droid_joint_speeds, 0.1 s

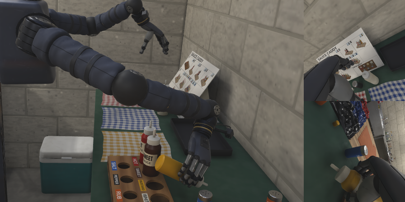R joints 69 49 -88 65 -121 110 -75, 476 -489 64, -47 7 -88, -15 -99 0, 40, tips 16 16 124, 21 71 125, 4 70 125, -12 71 122, -28 71 109. L joints 78 37 -59 106 54 -97 57, 578 143 318, 0 0 -100, -100 0 0, 96, tips 15 12 123, 21 -106 124, 4 -106 125, -13 -107 122, -28 -104 102. Torso joints 788. Base. Camera 33 -1267 605, 35 88 -33, 94 -34 9

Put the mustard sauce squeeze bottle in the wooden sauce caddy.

[0.12, 0.06, 0.02, 0.08, 0.01, 0.13, -0.05, 0.74, 0.000, 0.000, 0.000, 0.000, 0.000, 0.000, 0.000, 0.000, 0.000, 0.000, 0.000, 0.000, 0.000, 0.000, 0.000, 0.00, 0.00, 0.00, -0.01, 0.00, 0.00, 0.00, 0.00, 0.000, 0.000, 0.000, 0.000, 0.000, 0.000, 0.000, 0.000, 0.000, 0.000, 0.000, 0.000, 0.000, 0.000, 0.000, 0.000, 0.000, 0.000, 0.00]
